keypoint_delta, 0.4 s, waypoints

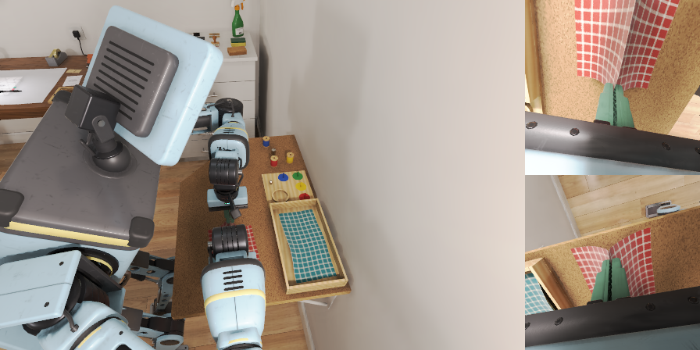R -54 729 304, 0 100 0, -99 0 -12, 2. L -84 730 512, 1 100 0, -99 1 -13, 2. Base. Camera 812, 2 72 69, 100 -2 0

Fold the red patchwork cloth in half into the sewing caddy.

R547425515495499498504499499 L545424514503499502494499501 B500500500
